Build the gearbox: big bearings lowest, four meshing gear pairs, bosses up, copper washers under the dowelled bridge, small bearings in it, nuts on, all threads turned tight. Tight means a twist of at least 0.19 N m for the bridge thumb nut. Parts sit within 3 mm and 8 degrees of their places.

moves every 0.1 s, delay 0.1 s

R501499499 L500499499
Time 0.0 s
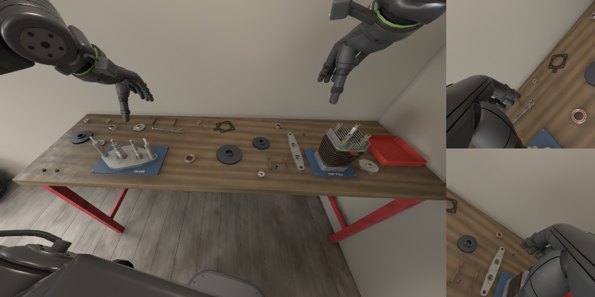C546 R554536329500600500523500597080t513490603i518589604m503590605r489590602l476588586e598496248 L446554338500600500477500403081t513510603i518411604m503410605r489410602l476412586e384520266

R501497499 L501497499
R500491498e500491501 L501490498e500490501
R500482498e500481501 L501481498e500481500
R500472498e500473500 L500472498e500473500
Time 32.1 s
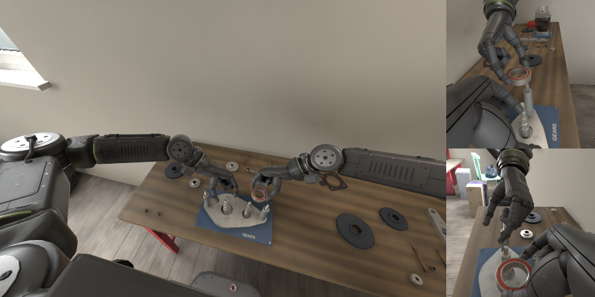C546 R525609308463582456424500565024t511515604i512566605m505537553r491536547l482535543e615550268 L499611306519582446405501469029t512490605i513432606m505464562r491466556l482467550e398565302

R445516509e458501541 L429500493500492501500t500499500i500501500
R461524506 L428503493500492500500
R478525503 L429507493500492501500
R492518500 L430513492499493501500
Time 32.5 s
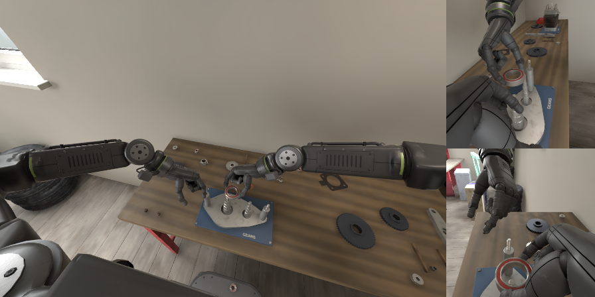C546 R506613311463582456424501565024t513515604i512566605m505537553r491536547l482535543e601549282 L475610304524582448408501460029t513489605i513432606m505464562r491466556l482467550e382559281

L434521492499493501500
R501502499 L441532493499494500500
L452541495500494500500
L468543497500496501500
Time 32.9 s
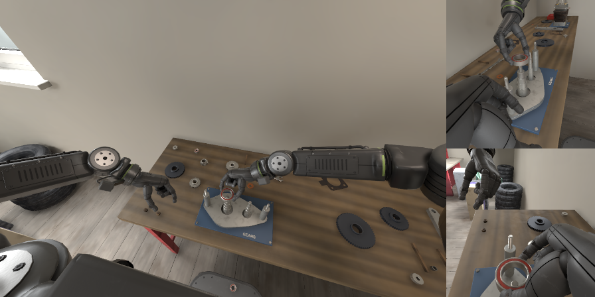C546 R504617312463582456424500565024t513515604i512566605m505537553r491536547l482535543e599552284 L453616302528582450412501452028t512489605i513433606m505464562r491466556l482467550e375553263

L484537498
L495523498500499501500
L499511498
hold
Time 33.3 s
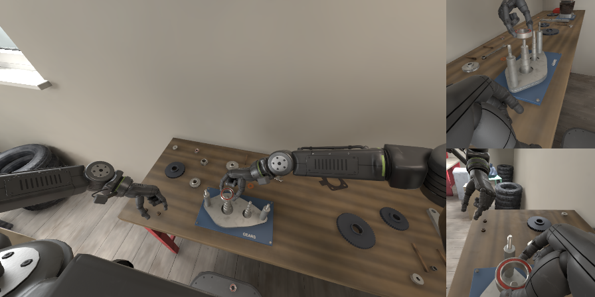C546 R504617312463582456424500565024t513515604i512566605m505537553r491536547l482535543e599552284 L445629301530582451414500449028t512489605i513433606m505464562r491466556l482467550e375553263

hold
hold
hold
hold
L502499499
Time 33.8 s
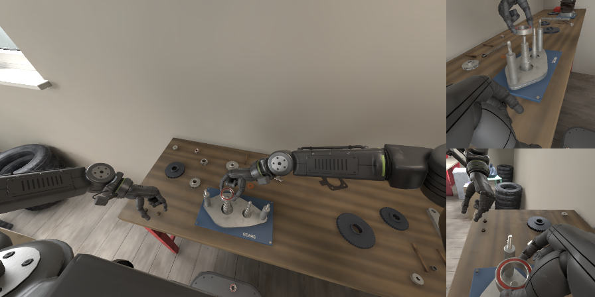C546 R504617312463582456424500565024t513515604i512566605m505537553r491536547l482535543e599552284 L445630301530582451414500448028t512489605i513433606m505464562r491466556l482467550e375554263

R502500499 L503499499
hold
hold
R501499499
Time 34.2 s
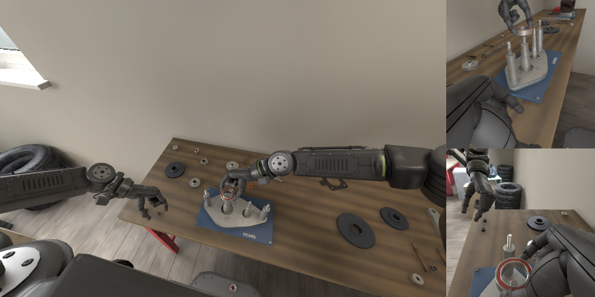C546 R504618312463582456424500565024t513515604i512566605m505537553r491536547l482535543e599552284 L445630301530582451414500449028t512489605i513433606m505464562r491466556l482467550e375554263

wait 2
R501501498
R502504498
R502512498
R501519499
R500526499
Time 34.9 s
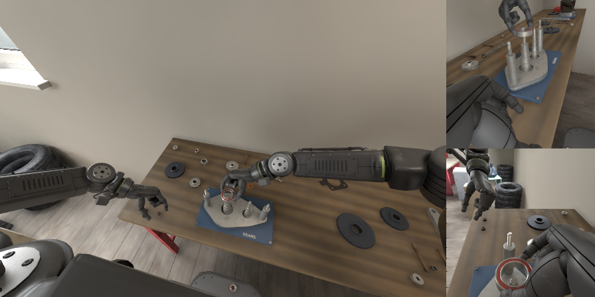C546 R505619312463582457424500565024t513515604i512566605m505537553r491536547l482535543e599554284 L445630301530582451414500448028t512489605i513433606m505464562r491466556l482467550e375554263

R500529499
R501530498
R501530498
R501526498e495517501
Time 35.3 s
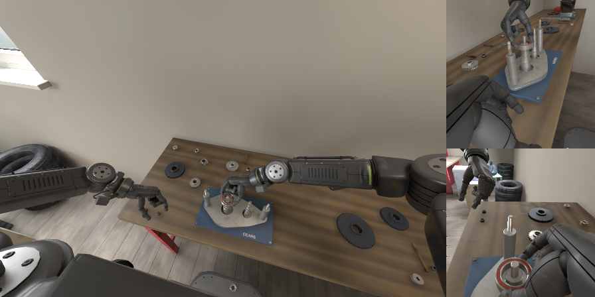C546 R505628312463582456424500565024t513515604i512566605m505537553r491536547l482535543e598561284 L445630301530582451414500448028t512489605i513433606m505464562r491466556l482467550e375554263

R501521499e495514501
R501513499
hold
Rt502527492
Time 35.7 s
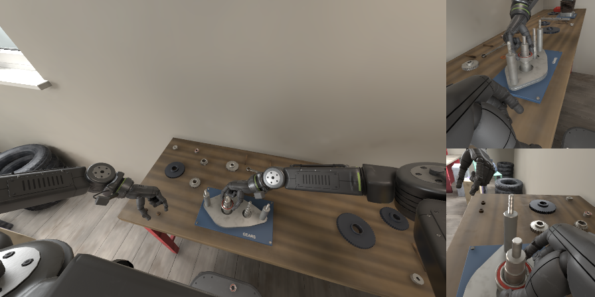C546 R505636312463582456424500565024t513515604i512566605m505537553r491536547l482535543e597566284 L445630301530582451414500449028t512489605i513433606m505464562r491466556l482467550e375554263

hold
hold
R500500499
R500502499
R500504499
